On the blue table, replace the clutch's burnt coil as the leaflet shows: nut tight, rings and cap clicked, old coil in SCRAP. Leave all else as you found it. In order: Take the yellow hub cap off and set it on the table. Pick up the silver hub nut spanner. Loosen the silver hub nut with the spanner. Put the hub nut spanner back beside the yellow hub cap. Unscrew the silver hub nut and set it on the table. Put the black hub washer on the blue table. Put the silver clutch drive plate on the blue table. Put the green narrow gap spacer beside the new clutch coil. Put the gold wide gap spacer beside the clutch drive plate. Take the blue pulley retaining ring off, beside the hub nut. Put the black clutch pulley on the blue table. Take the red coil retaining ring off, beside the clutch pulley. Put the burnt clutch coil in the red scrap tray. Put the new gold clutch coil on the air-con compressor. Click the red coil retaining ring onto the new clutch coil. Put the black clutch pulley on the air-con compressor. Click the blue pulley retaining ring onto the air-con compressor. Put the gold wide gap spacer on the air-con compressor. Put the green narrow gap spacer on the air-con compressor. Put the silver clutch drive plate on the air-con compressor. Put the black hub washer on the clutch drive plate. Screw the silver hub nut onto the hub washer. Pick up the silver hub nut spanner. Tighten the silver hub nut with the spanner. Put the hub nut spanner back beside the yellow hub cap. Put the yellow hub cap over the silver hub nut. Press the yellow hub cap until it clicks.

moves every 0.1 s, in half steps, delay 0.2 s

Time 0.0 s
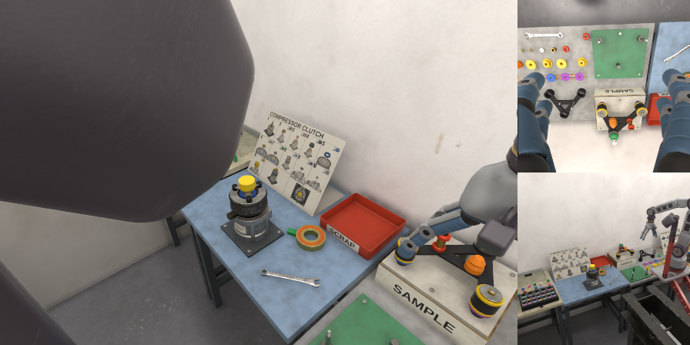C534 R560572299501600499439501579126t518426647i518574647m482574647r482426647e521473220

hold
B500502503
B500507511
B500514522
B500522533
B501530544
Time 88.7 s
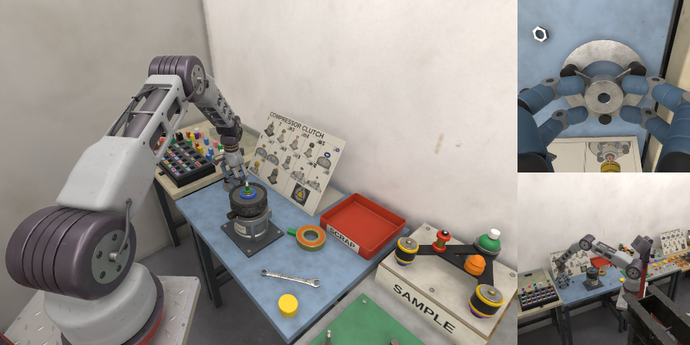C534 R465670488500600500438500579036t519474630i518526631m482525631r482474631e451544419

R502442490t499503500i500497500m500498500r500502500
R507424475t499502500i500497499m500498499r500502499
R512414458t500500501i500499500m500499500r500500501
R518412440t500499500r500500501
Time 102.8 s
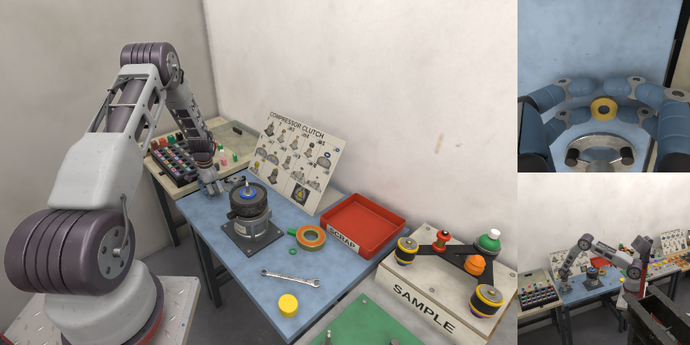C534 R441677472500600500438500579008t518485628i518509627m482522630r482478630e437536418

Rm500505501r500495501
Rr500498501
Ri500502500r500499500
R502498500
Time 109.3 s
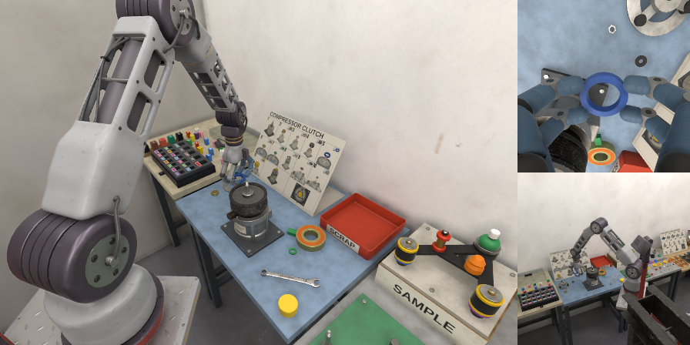C534 R474648454500600499559501581038t519473632i518527631m482525631r482475631e455508396

R500596502500532498500
R500576500502520498500
R500556500
R502536500500500500500
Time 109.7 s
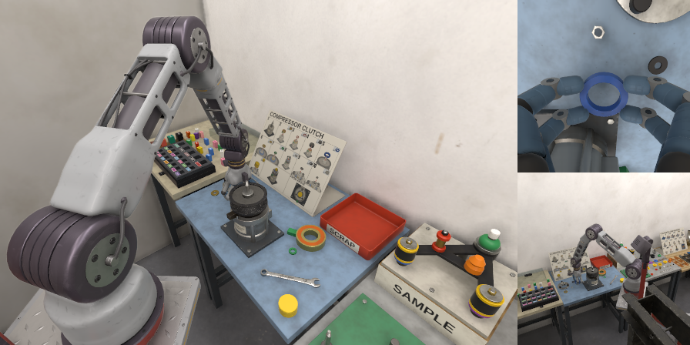C534 R474669454500600500578500563038t519473632i518527631m482525631r482475631e458524407

R500522500t500517491i500474487m500475487r500525486
Rt500506498i500490497m500491497r500510497
Rt500499500i500499500m500500501r500500501
Ri500501500m500501500r500499500
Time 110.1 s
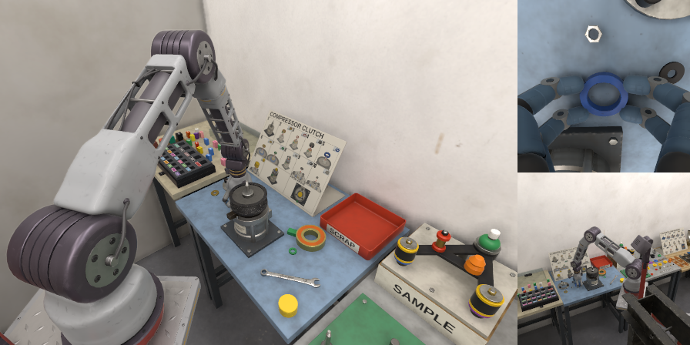C534 R474676455500600500579500562038t519473631i518527631m482525631r482475631e459530410

Rt500498500r500498500
Ri500502500m500502500
Rt500496500i500504500m500504500r500496500
Rt500495500i500507502m500507500r500493500
Rt499497500i500505502r500494500
Ri500501500m500503500r500497500
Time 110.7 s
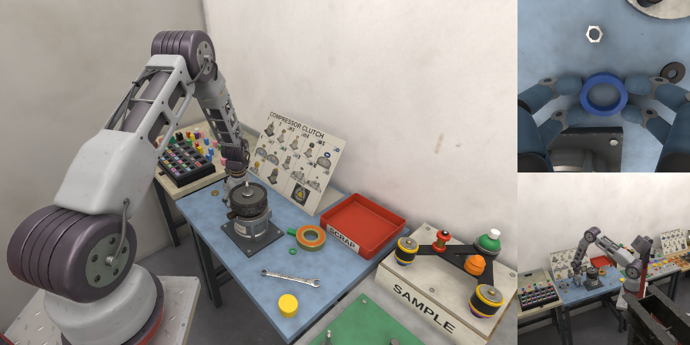C534 R474677454500600500579500562043t519470631i518530631m482527631r482473631e459530410

hold
R500498500
R500494500i500499499
R500488500
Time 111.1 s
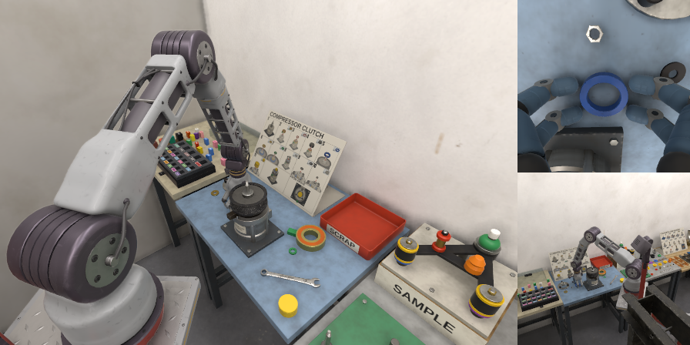C534 R474677454500600500579500562049t518467631i518533632m482532631r482468631e459530410

R500480500
R500474500
R500462500500494500500
R500450500500486500500t500498502i500502503m500502503r500498503
